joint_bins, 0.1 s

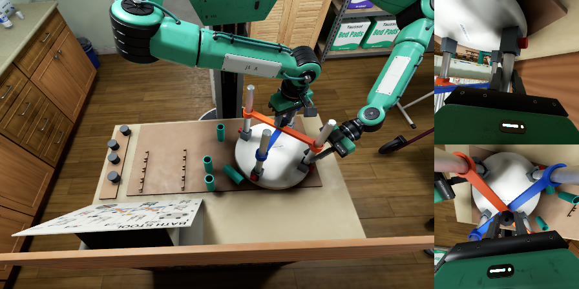R joints 89 2 -106 90 89 -74 -110, 501 111 226, -1 -1 -100, 32 -95 1, 31. L joints 52 56 -85 91 142 -29 -91, 585 205 129, 26 -83 -50, 95 30 0, 23. Torso joints 770. Base. Camera 916 -107 766, -54 0 -84, 8 100 -5

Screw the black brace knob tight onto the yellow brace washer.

128 129 129 129 127 128 169 69 129 128 128 129 128 128 129 47 127 128 128 128
